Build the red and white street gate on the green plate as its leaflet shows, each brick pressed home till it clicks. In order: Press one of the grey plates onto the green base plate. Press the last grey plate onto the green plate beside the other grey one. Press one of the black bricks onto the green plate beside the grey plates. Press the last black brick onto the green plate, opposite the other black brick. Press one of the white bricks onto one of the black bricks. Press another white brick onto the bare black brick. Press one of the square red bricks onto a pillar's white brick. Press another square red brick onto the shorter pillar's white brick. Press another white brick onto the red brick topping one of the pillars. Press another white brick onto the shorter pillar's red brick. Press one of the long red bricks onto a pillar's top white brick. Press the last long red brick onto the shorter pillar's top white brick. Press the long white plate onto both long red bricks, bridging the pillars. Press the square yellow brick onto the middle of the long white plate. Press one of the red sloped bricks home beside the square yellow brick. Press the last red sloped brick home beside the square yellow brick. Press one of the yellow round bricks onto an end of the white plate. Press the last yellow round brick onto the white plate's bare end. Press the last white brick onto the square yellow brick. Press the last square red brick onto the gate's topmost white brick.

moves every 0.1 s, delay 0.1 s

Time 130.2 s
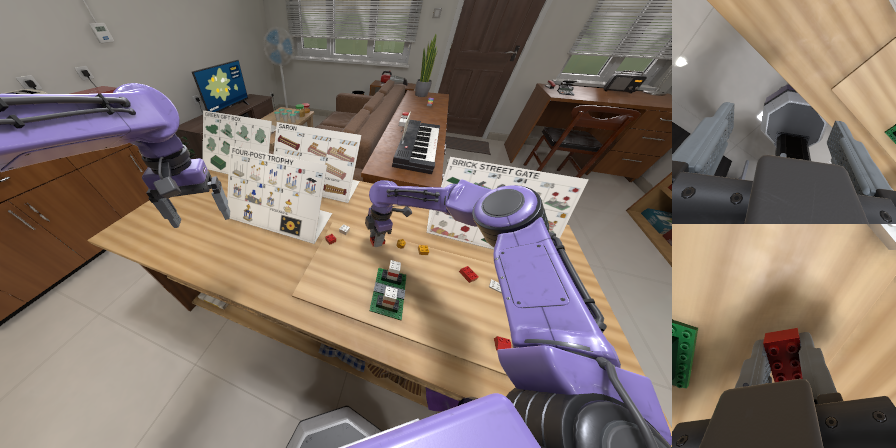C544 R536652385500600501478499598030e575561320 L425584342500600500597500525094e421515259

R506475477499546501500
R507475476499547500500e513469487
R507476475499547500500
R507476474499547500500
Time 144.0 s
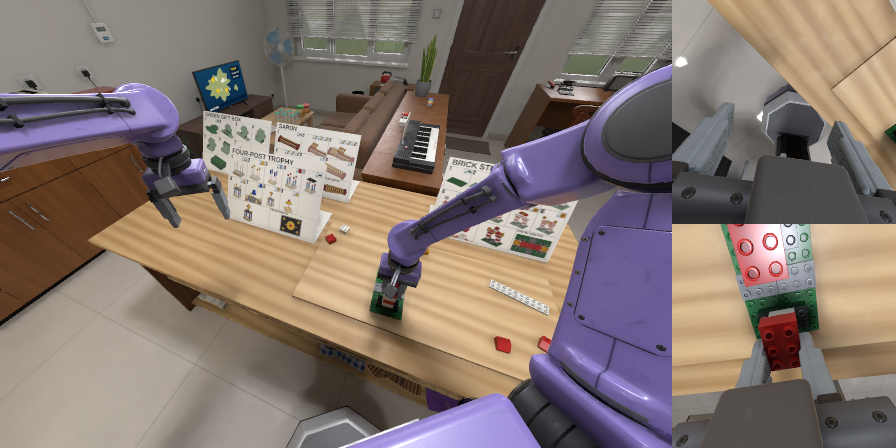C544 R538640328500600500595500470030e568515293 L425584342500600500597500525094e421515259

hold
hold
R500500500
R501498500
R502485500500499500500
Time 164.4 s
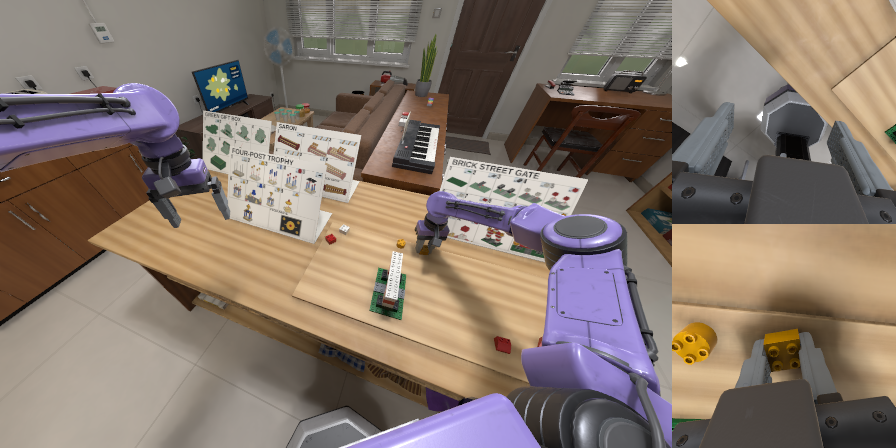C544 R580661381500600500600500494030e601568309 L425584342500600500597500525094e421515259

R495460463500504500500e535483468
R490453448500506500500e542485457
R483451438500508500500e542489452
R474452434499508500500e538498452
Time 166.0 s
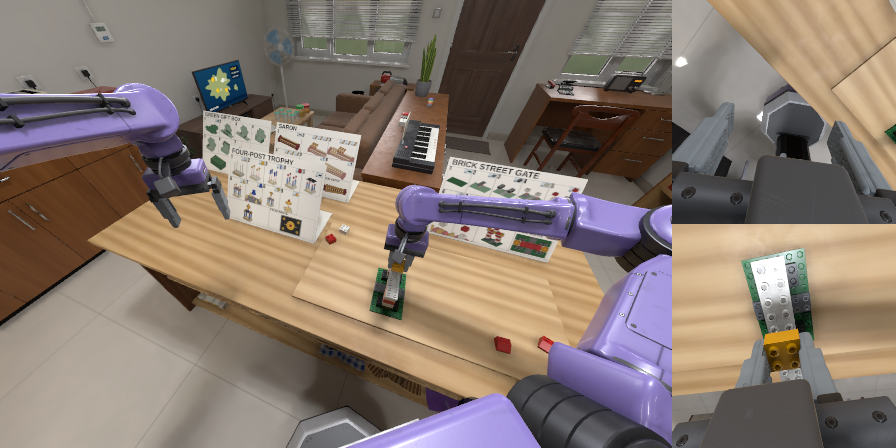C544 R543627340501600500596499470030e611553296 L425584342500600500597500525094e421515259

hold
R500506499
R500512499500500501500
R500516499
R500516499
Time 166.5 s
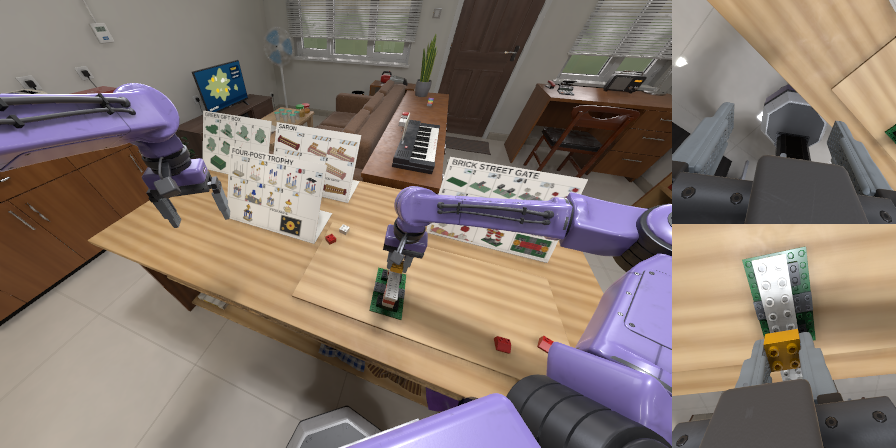C544 R542628340500600500596500470030e611553296 L425584342500600500597500525094e421515259

R500513499
R500509499
hold
R500503500
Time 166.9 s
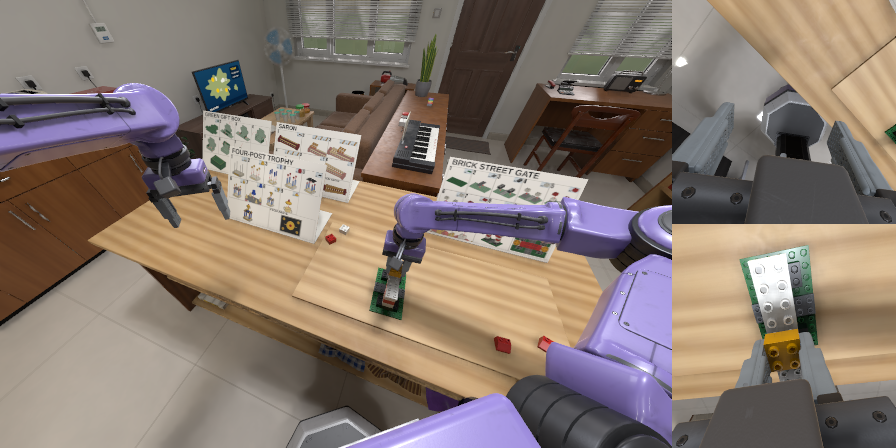C544 R542632340500600500596500470030e610554297 L425584342500600500597500525094e421515259

hold
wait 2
R500505500
R499509500
R499512500
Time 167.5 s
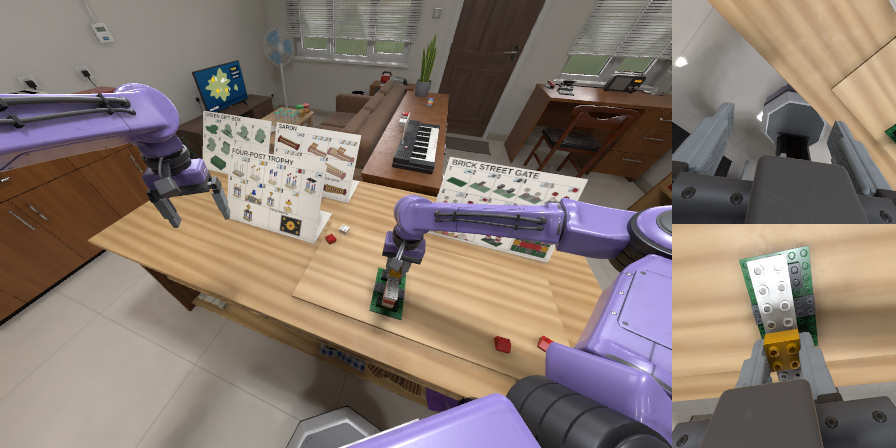C544 R542633340500600500596500470030e610554297 L425584342500600500597500525094e421515259

R500513500
R500511500
R500510500
R500506500
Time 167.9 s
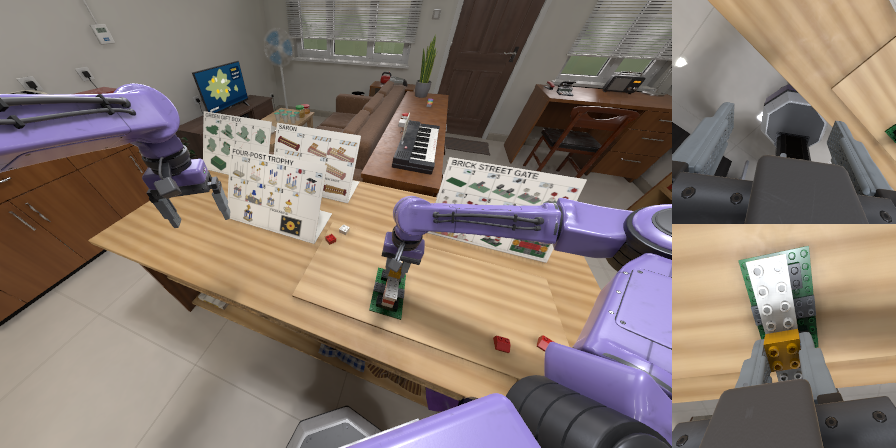C544 R542634341500600500595500470030e610554298 L425584342500600500597500525094e421515260

R500502500
R500501500
hold
hold
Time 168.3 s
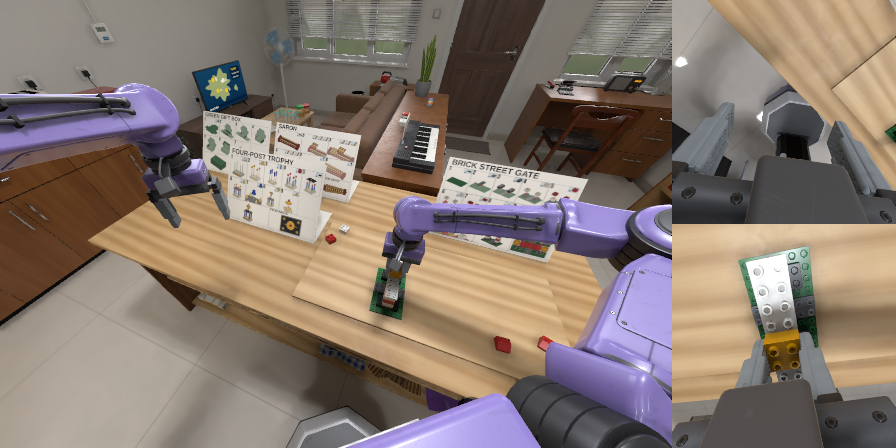C544 R542633340500600500595500470030e610554297 L425584342500600500597500525094e421515259

hold
R500501500500500500514
hold
hold
hold
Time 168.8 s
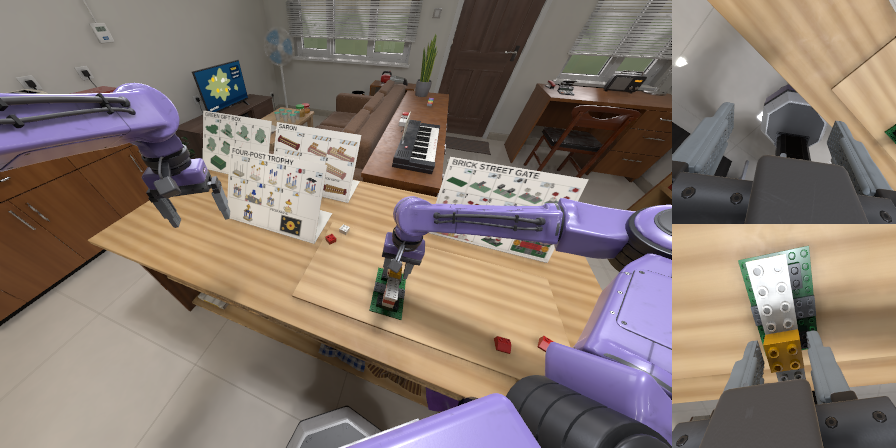C544 R542634340500600500595500470044e610554297 L425584342500600500597500525094e421515259

R500497500
R499489500
R499479500
R500471500e503494494
R500467500e503494494
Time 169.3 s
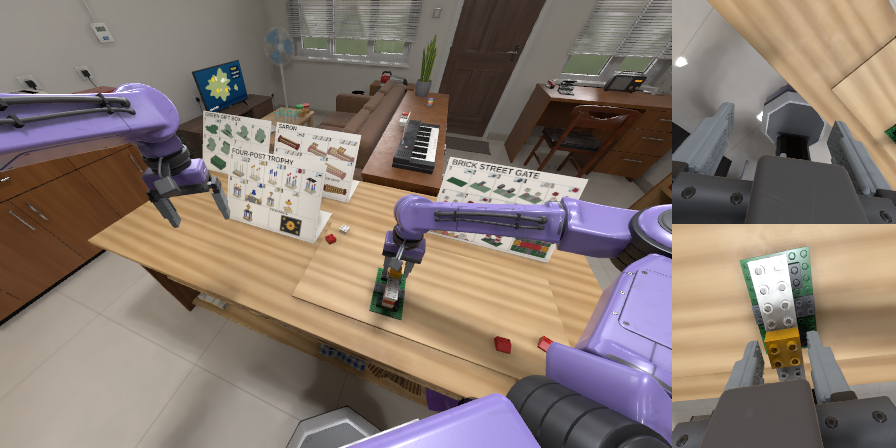C544 R542631340500600500595500470044e610553297 L425584342500600500597500525094e421515259

R500471499
R500477500
R500486500
hold
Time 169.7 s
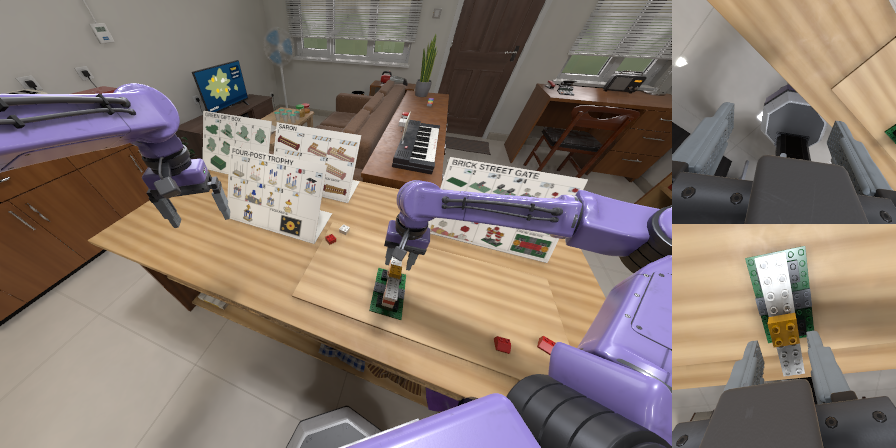C544 R542622340500600500595500470044e611552295 L425584342500600500597500525094e421515259

R500497500
hold
hold
hold
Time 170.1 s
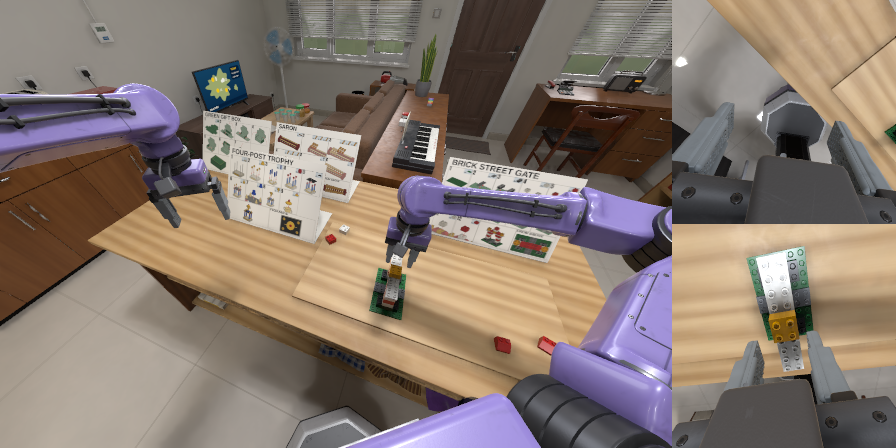C544 R542620340500600500595500470044e611551295 L425584342500600500597500525094e421515259

B500500498
B500500491
B500500481
L501500500 B501500469
R502500499 B501500459
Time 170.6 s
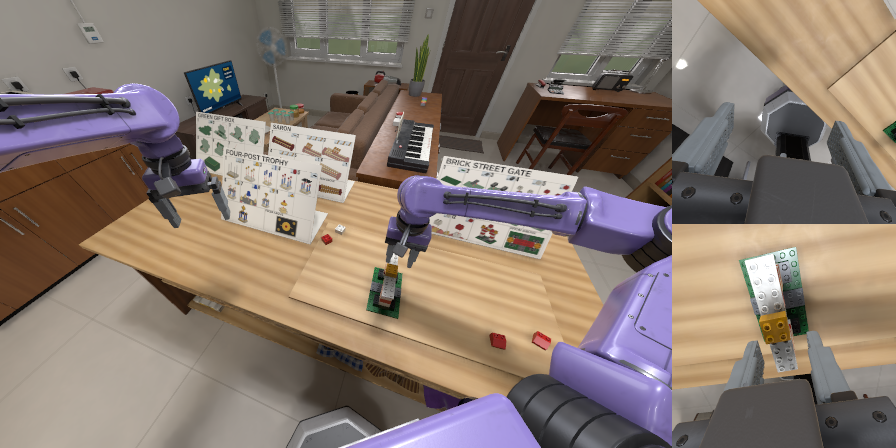C544 R542620340500600500595500470044e611551296 L425584342500600500597500525094e421515258

L502500501 B501500450
B501500442
B502500434
R501500500 L501499500 B502500428
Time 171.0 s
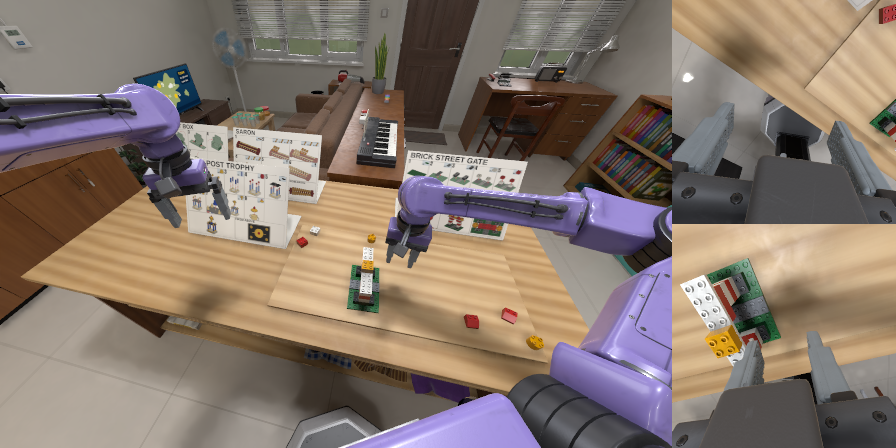C544 R542620340500600500595500470044e610551297 L425584342500600500597500525094e420515257

R501500500500501500500 B502500423
B502500418
L501500500 B502500415
B502500414
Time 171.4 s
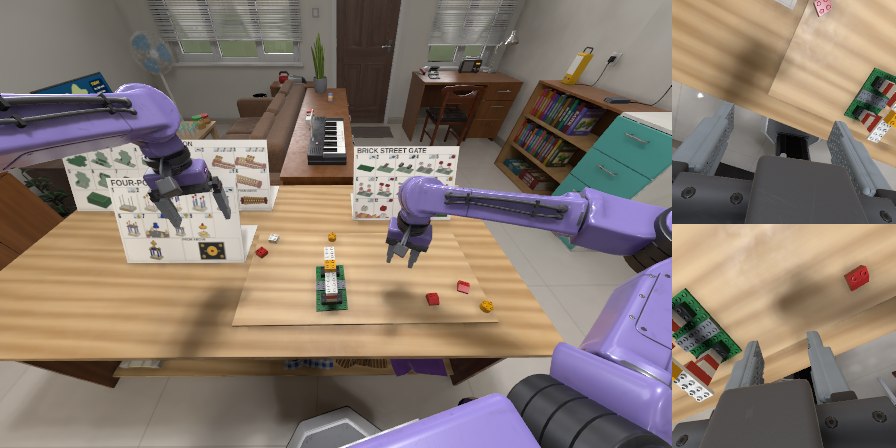C544 R542620339500600500595500470044e609551297 L425584342500600500597500525094e420515256

L501500500 B501500414
B502500415
B502500417
B502500421
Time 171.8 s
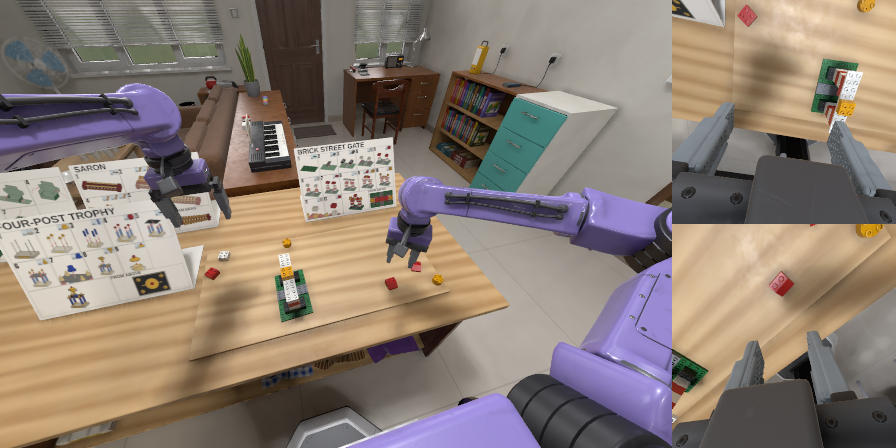C544 R542620340500600500595500469044e609551297 L425584342500600500597500525094e420515257

R500500500 B501500426
B501500433
B501500441
L499500499 B501500449
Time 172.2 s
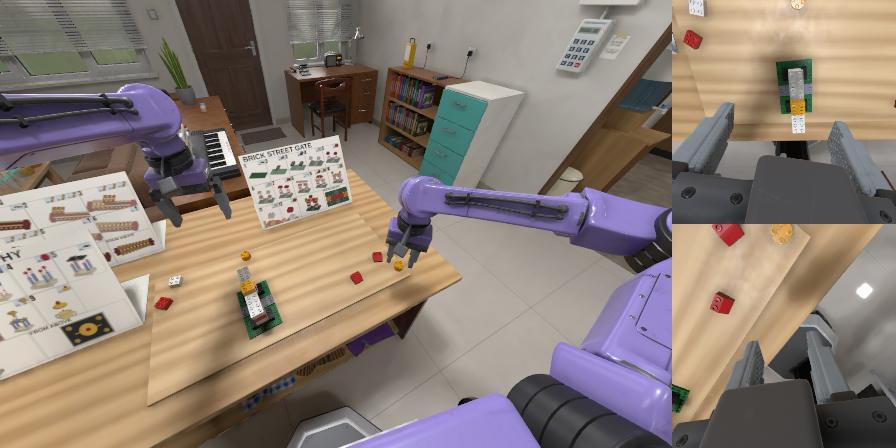C544 R542620339500600500595500469044e610551296 L425584342500600500597500525094e420515257

R499500500 L498500499 B501500458
B501500468
R498500500 B501500479
L498500499 B501500490
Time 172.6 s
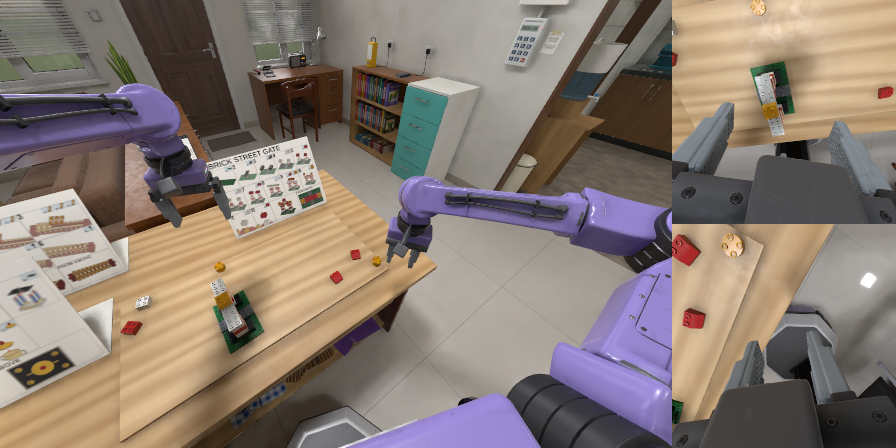C544 R542620339500600500595500469044e611551295 L425584342500600500597500525094e421515258

R498499500500499500500 L498500499
hold
R499500500
R500500500
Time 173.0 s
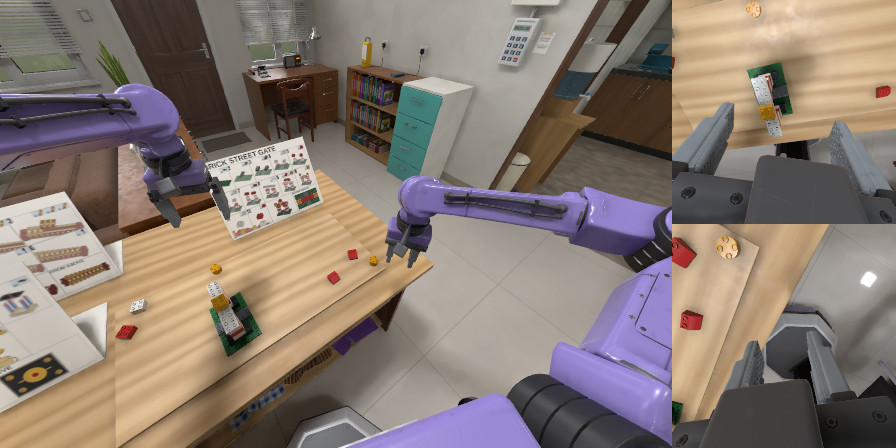C544 R542620340500600500595500470044e612551294 L425584342500600500597500525094e421515259

hold
hold
hold
R510490498500495500500 L508507501500509500460
R520480497500491500500 L517514502500518500460
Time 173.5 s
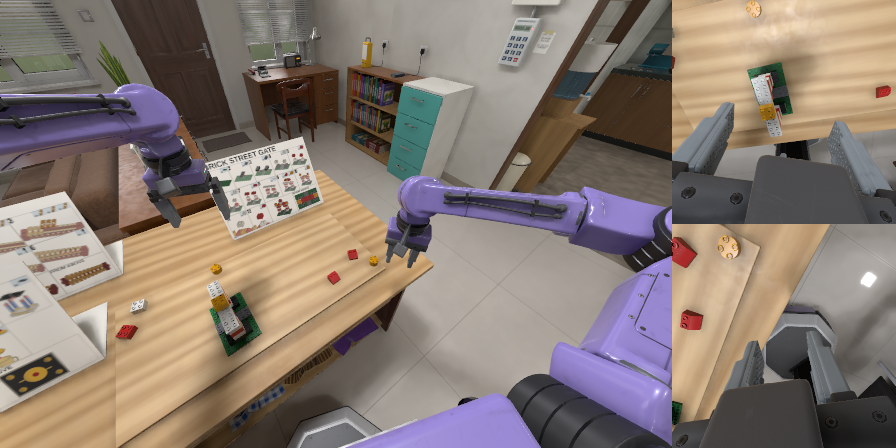C544 R542620340500600500595500470044e611551295 L425584342500600500597500525094e421515259

R529470496500486500500 L529524503500531500468
R533467495500485500500 L536530504500539500500
R530471495500486499500 L542535505500545500500
R523477496500489499500 L543537506500547500500
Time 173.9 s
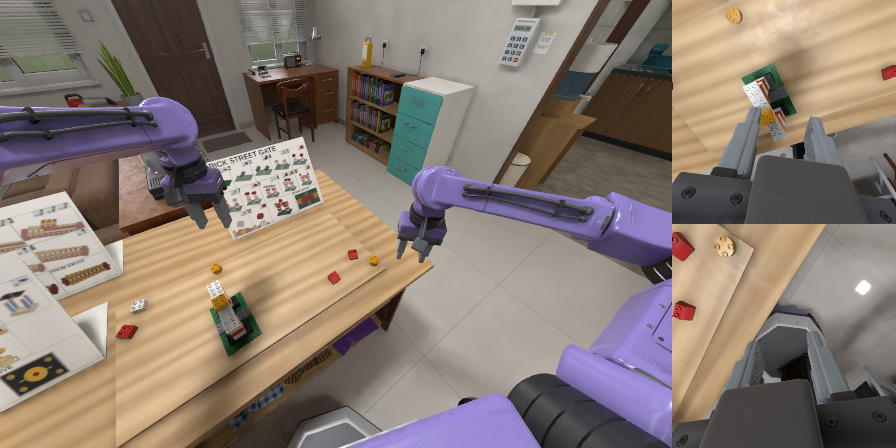C544 R549613339499600500598501481044e617553289 L431590342500600500600500500044e421516261

R514486498 L544538506500548500500
R507492499 L544537506500548500500
L544537506501548499500e502522523
L544537506501548499500e503524524
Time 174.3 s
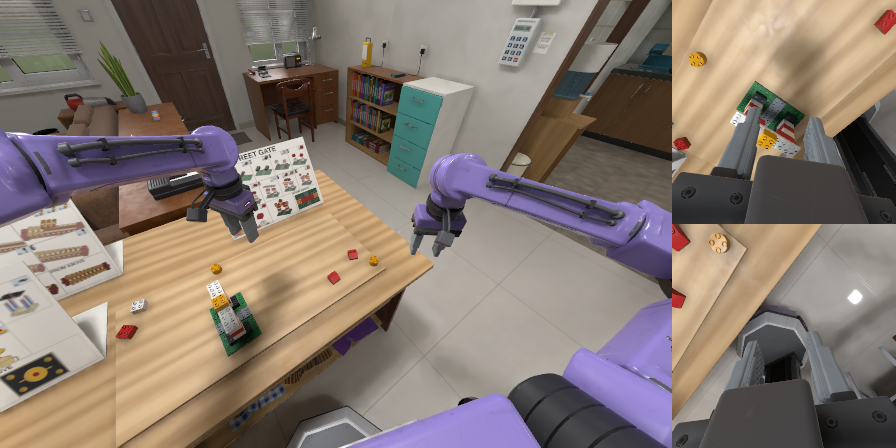C544 R555607338500600501600500490044e620556285 L445601344499600499587500451044e423521268

L544537505501549499500e505526524
L544537506500549500500e509529525
L545537505500549500500
L545538506500548500500
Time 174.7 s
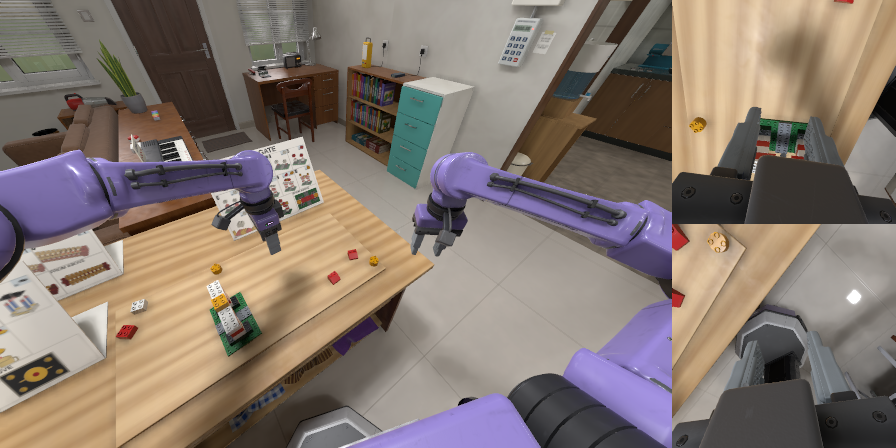C544 R555607338500600500600500491044e620556285 L459613346500600500551500414044e424529275

L544538506501548500500
L544538506501548499500
L544537505501548499500
L544537505500548499500
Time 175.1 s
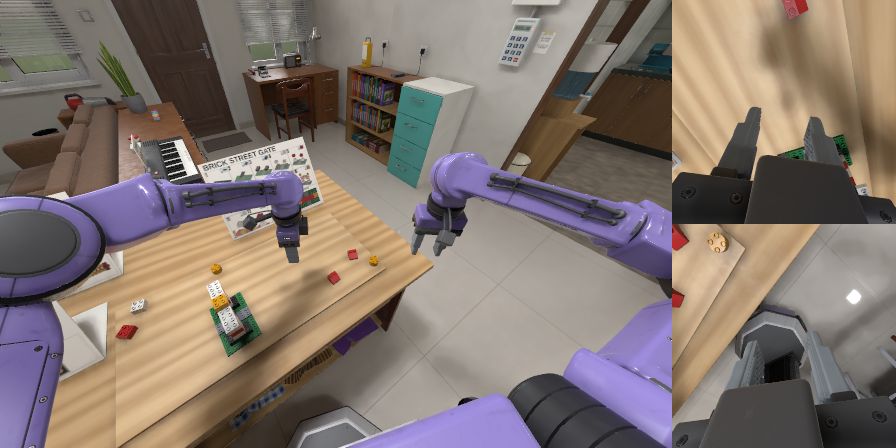C544 R555607338500600500600500491044e620556285 L472625348499600500502500400044e429539283

L544537505500548500500
L544537506500547500500
L540534505501543500500
L535530505501537500500
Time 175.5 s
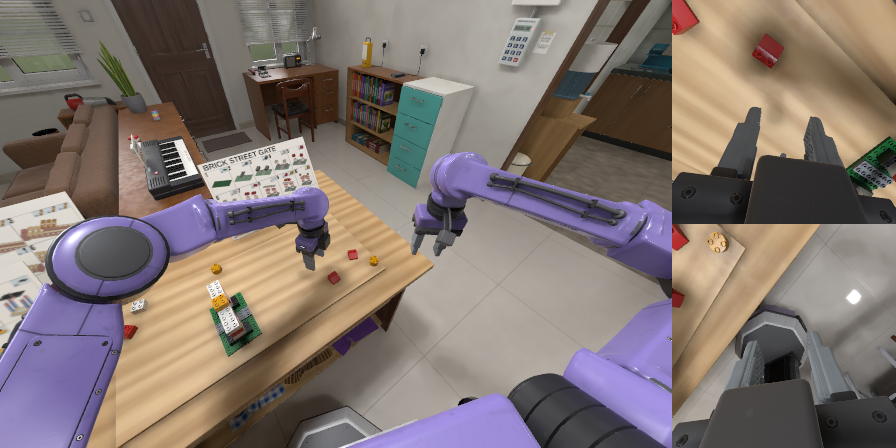C544 R555607338500600500600500491044e620556285 L486636350500600499452499412044e437552288

L528524504501527499500e520530505
L522519503501517500500e518525503
L514512502
L508507501
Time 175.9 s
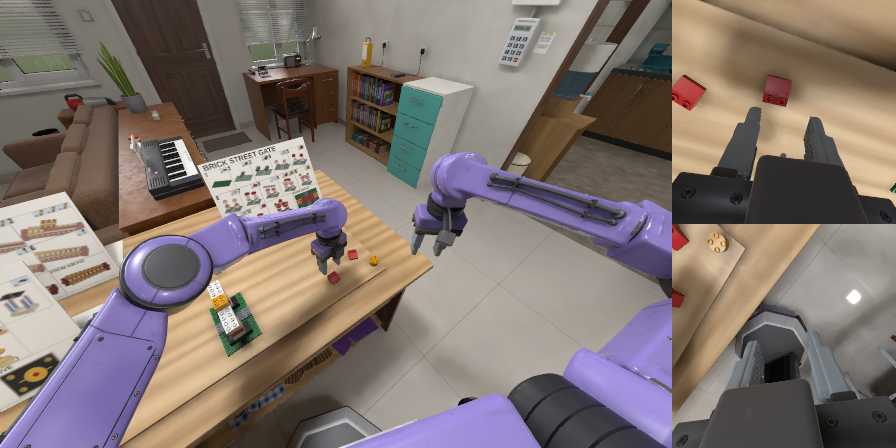C544 R555607338500600500600500491044e620556285 L496644351500600499425500433044e445562290

hold
hold
hold
L500517500500501499500
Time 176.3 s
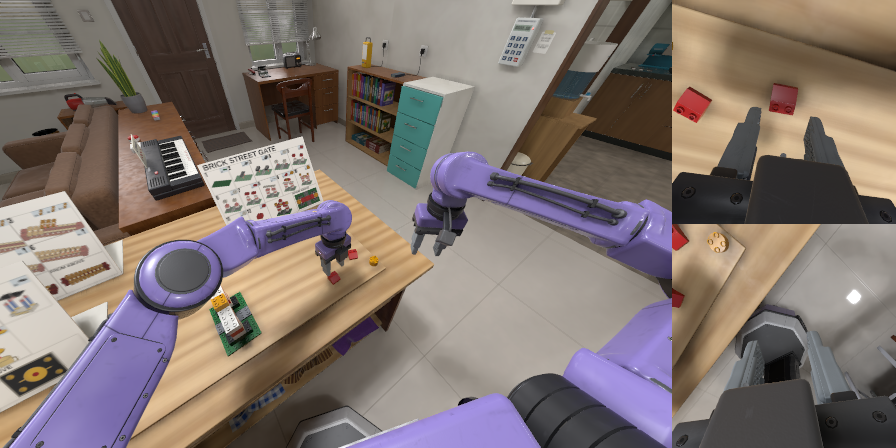C544 R555607338500600500600500491044e620556285 L498646351500600500424500435044e447564290

L500532500
L500541500
L500537500500501500500
L500527500
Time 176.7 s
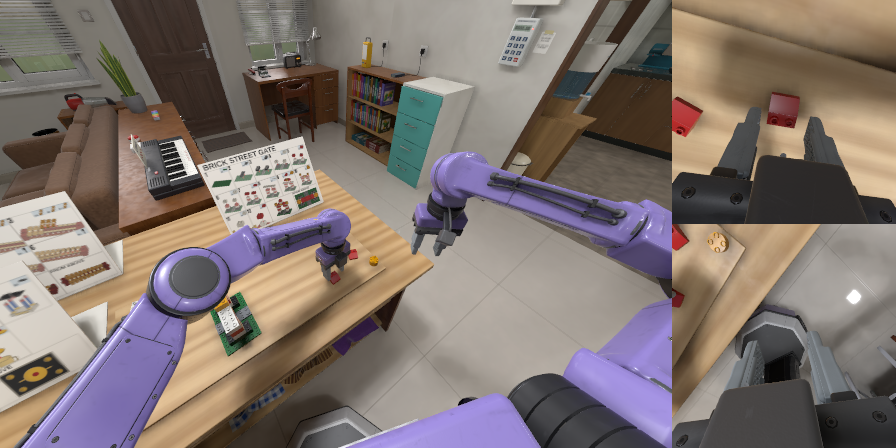C544 R555607338500600500600500491044e620556285 L498655351500600500423500436044e448568291

L500517500
L500509500
hold
hold
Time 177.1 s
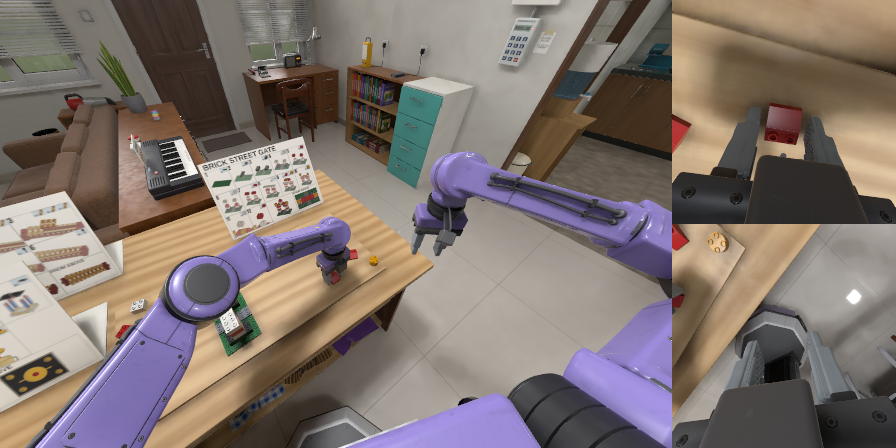C544 R555607338500600500600500491044e620556285 L498660351500600500423500437044e449573291

hold
hold
L500500499500500500460
L500500500500500500460
L500500500500500500466
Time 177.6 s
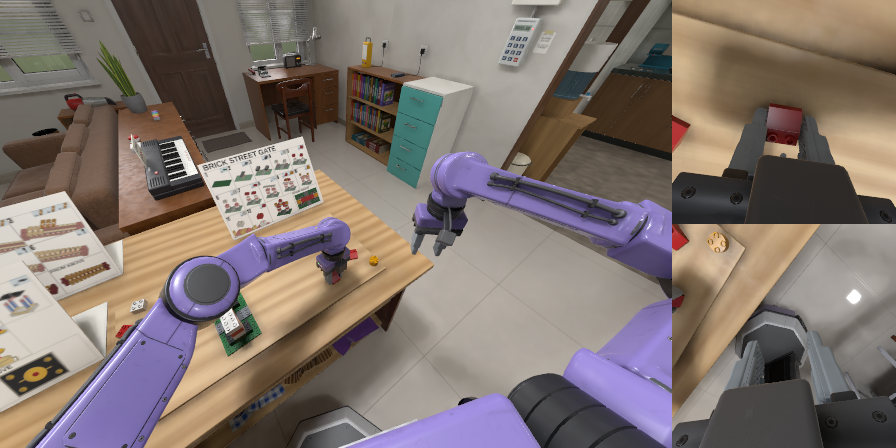C544 R555607338500600500600500491044e620556285 L498660351500600500423500437030e449573291

hold
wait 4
L492488497500497500500
L484476494500491500500
L475468491500479500500
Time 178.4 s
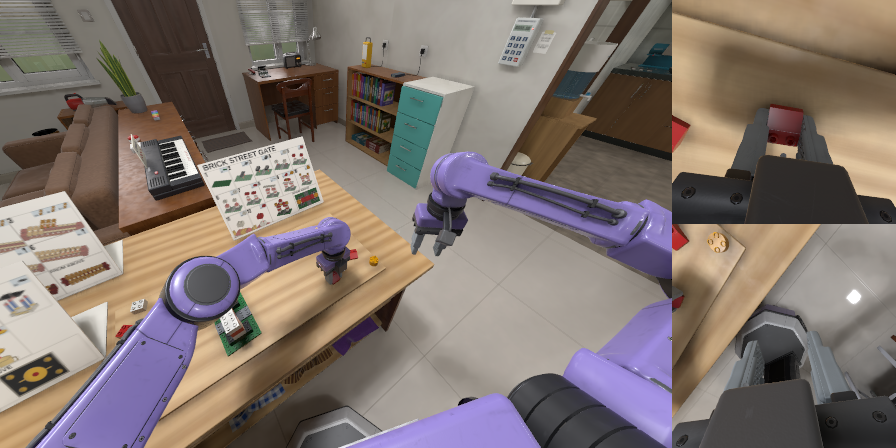C544 R555607338500600500600500491044e620556285 L498660351500600500423500436030e449573291

L470468488499467500500e467459497
L466470486499458500500
L464473486499453500500
L463474486499452500500
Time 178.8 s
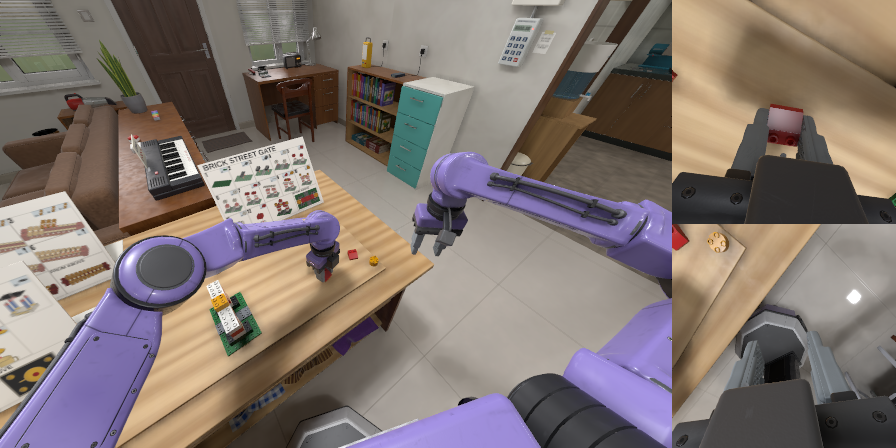C544 R555607338500600500600500491044e620556285 L490651348500600501443501418030e440560290

L462476486499451500500
L462476485499451500500
L461477485499451500500
L461478485499451500500
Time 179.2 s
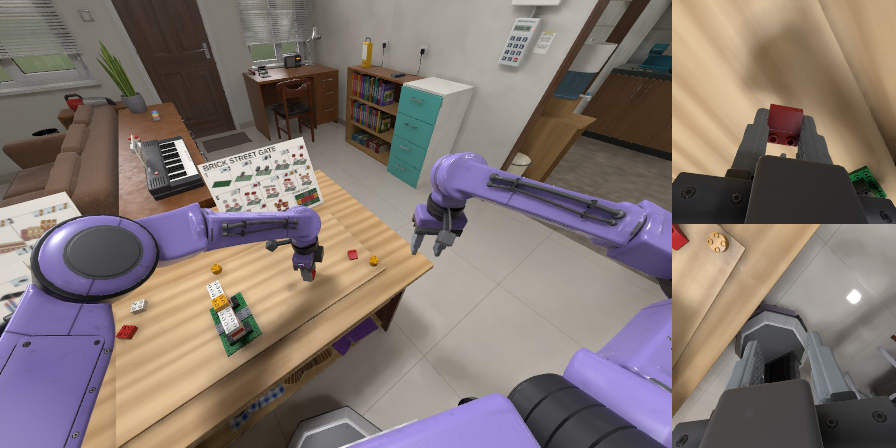C544 R555607338500600500600500491044e620556285 L478643344500600501491501400030e432547286

L460479485499451500500e483466480
L460480485499451500500e484468479
L460481484499451500500e486470478
L459481484500451500500e489471477
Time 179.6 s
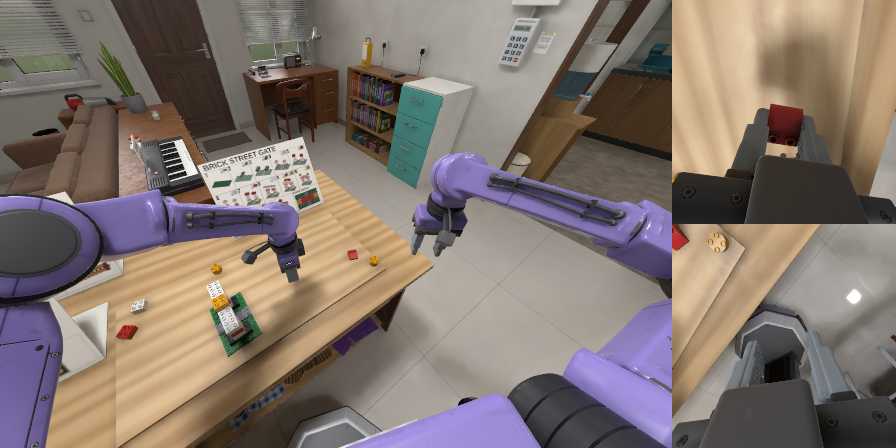C544 R555607338500600500600500491044e620556285 L466637340500600500542500409030e427536280

L459482484500451500500
L459482484499451500500
L459483485499451500500
L459484485499451500500
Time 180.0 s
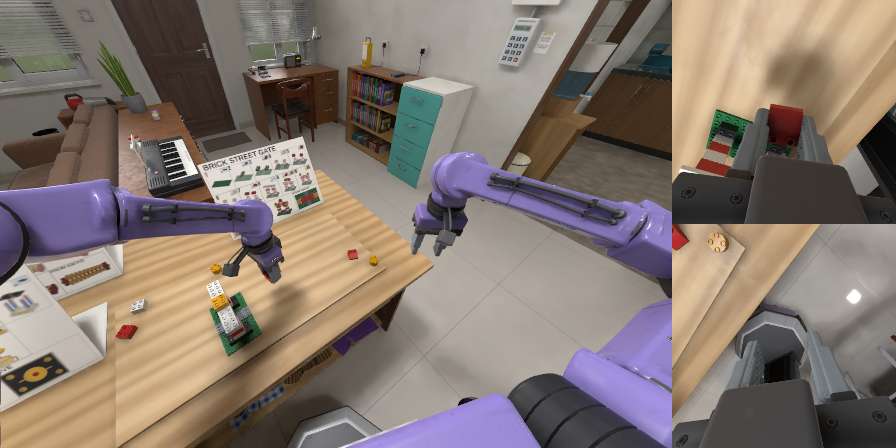C544 R555607338500600500600500491044e620556285 L454631335500600501582500442030e424527273

L459485485499452500500
L459487484499452500500
L458488484500452500500
L457490484500452501500
